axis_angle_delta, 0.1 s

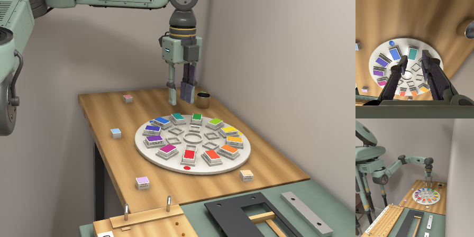R 665 191 79, 2 -6 -100, 97 24 1, 32. Camera 291 -616 438, 38 82 -43, 92 -38 8

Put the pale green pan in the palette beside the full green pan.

position: 3.9 4.0 -0.1; rotation: -0.11 -0.17 0.98 5.6
